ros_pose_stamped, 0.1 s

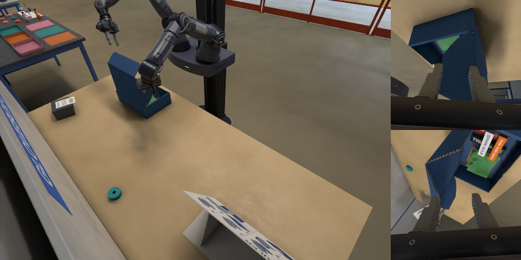R 529 -179 1152, 24 64 -73, -84 -23 -49, 46. L 594 232 1036, -19 -57 -80, 93 -36 3, 38. Base. Camera 1057 1123 1675, -46 -54 -70, -72 69 -6
right_pose: {position: {x: 0.5288, y: -0.1790, z: 1.1522}, orientation: {x: -0.781, y: 0.503, z: 0.078, w: 0.362}}
right_gripper: {position: 0.0457}
left_pose: {position: {x: 0.5943, y: 0.2318, z: 1.0362}, orientation: {x: 0.785, y: 0.534, z: -0.250, w: 0.191}}
left_gripper: {position: 0.0378}
base: {forward: 0.0000, left: 0.0000, turn_left: 0.000}

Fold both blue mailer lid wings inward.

right_pose: {position: {x: 0.5429, y: -0.2010, z: 1.1444}, orientation: {x: -0.791, y: 0.508, z: 0.120, w: 0.319}}
left_pose: {position: {x: 0.5983, y: 0.2293, z: 1.0335}, orientation: {x: 0.785, y: 0.535, z: -0.250, w: 0.189}}
base: {forward: 0.0000, left: -0.0001, turn_left: 0.000}
